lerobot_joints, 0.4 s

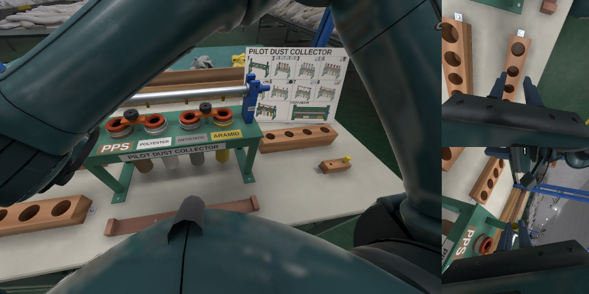R joints 130 -15 -98 106 -133 65 -3, 352 257 299, 73 59 -34, 0 50 86, 13. L joints 113 95 -98 120 -84 104 -65, 316 430 163, 0 0 -100, -100 1 0, 36. Torso joints 266. Base. Head -10 48. Camera 107 -13 452, 66 -11 -75, -17 -99 0
{"right_j1.pos": 130.3, "right_j2.pos": -14.9, "right_j3.pos": -98.2, "right_j4.pos": 106.1, "right_j5.pos": -133.3, "right_j6.pos": 64.8, "right_j7.pos": -3.2, "right_grip.pos": 12, "left_j1.pos": 113.5, "left_j2.pos": 94.6, "left_j3.pos": -98.4, "left_j4.pos": 119.8, "left_j5.pos": -83.9, "left_j6.pos": 104.0, "left_j7.pos": -64.6, "left_grip.pos": 32, "t1.pos": 266.4, "forward.pos": 0.0, "left.pos": 0.0, "turn_left.pos": 0.0, "pan.pos": -9.6, "tilt.pos": 48.2}

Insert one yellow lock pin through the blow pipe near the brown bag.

{"right_j1.pos": 129.5, "right_j2.pos": -14.2, "right_j3.pos": -99.1, "right_j4.pos": 105.0, "right_j5.pos": -133.9, "right_j6.pos": 63.4, "right_j7.pos": -4.1, "right_grip.pos": 7, "left_j1.pos": 113.5, "left_j2.pos": 94.6, "left_j3.pos": -98.4, "left_j4.pos": 119.8, "left_j5.pos": -83.9, "left_j6.pos": 104.0, "left_j7.pos": -64.6, "left_grip.pos": 32, "t1.pos": 266.4, "forward.pos": 0.0, "left.pos": 0.1, "turn_left.pos": 0.0, "pan.pos": -9.6, "tilt.pos": 48.3}
